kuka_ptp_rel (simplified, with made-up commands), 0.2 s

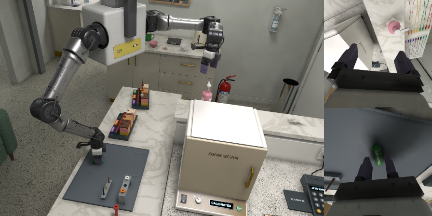R joints 11 53 -88 99 17 -47 28, 146 -306 41, 0 0 -100, -76 65 0, 34. L joints 87 47 -81 112 91 -97 65, 485 209 560, 0 0 -100, 0 100 0, 94. Torso joints 664. Base. Camera 1034 -961 1134, -48 68 -56, 78 62 7

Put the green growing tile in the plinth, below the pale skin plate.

R: PTP_REL {A1 -0.32, A2 -1.09, A3 0.02, A4 -2.36, A5 -0.10, A6 1.27, A7 -0.24}
